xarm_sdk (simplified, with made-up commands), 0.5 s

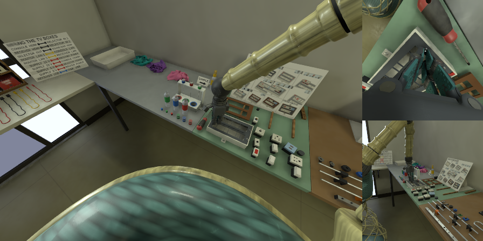R 605 -32 58, 3 -12 -99, 96 26 -1, 7. Base. Camera 123 23 601, 60 20 -77, 31 -95 0
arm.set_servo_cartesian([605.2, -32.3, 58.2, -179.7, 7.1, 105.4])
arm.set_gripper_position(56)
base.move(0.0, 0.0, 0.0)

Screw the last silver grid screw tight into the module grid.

arm.set_servo_cartesian([595.4, -32.8, 56.0, -179.6, 7.7, 77.3])
arm.set_gripper_position(0)
